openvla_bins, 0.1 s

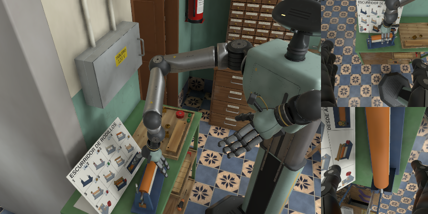R -59 283 1253, -18 74 65, 96 27 -5, 123, tips 0 -69 147, 23 93 136, 0 71 147, -23 94 136. L 223 77 801, -65 35 68, 44 -57 70, 126, tips 0 76 145, 23 -74 147, 0 -74 147, -23 -74 147. Base. Camera 1195, -3 -77 -63

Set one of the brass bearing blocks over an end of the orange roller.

128 128 128 128 128 128 255 128 127 128 128 129 127 128 128 128 128 131 126 128 128 128 128 128 128 255 128 128 128 128 128 128 128 128 128 128 128 128 128 128 128
